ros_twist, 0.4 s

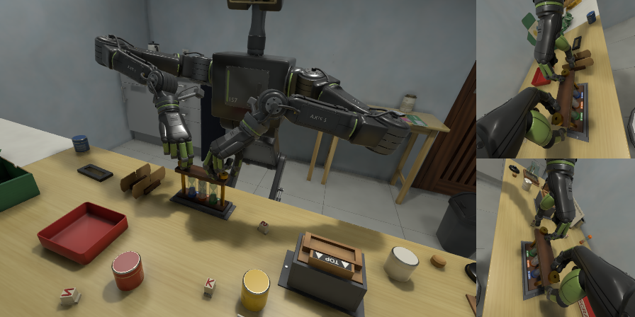R 419 -66 132, 0 0 -100, 63 77 -1, 35, tips 15 22 124, 24 72 125, 6 72 125, -10 40 66, -22 39 60. L 424 68 130, -1 0 -100, -55 83 0, 36, tips 15 -21 124, 23 -72 126, 6 -72 125, -10 -40 66, -21 -39 59. Base. Camera 913 278 466, -83 -29 -48, -37 93 7

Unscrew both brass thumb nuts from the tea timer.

right_twist: {linear: {x: -0.001, y: 0.001, z: -0.017}, angular: {x: 0.00, y: 0.00, z: 0.00}}
right_gripper: {position: 0.036}
right_thumb: {thumb_x: 0.000, thumb_y: 0.000, thumb_z: 0.000}
right_index: {index_x: 0.000, index_y: 0.000, index_z: 0.000}
right_middle: {middle_x: 0.000, middle_y: 0.000, middle_z: 0.000}
right_ring: {ring_x: 0.000, ring_y: 0.000, ring_z: 0.000}
right_little: {little_x: 0.000, little_y: 0.000, little_z: 0.000}
left_twist: {linear: {x: 0.000, y: 0.000, z: 0.000}, angular: {x: 0.00, y: 0.00, z: 0.00}}
left_gripper: {position: 0.036}
left_thumb: {thumb_x: 0.000, thumb_y: 0.000, thumb_z: 0.000}
left_index: {index_x: 0.000, index_y: 0.000, index_z: 0.000}
left_middle: {middle_x: 0.000, middle_y: 0.000, middle_z: 0.000}
left_ring: {ring_x: 0.000, ring_y: 0.000, ring_z: 0.000}
left_little: {little_x: 0.000, little_y: 0.000, little_z: 0.000}
cmd_vel: {linear: {x: 0.000, y: 0.000}, angular: {z: 0.000}}
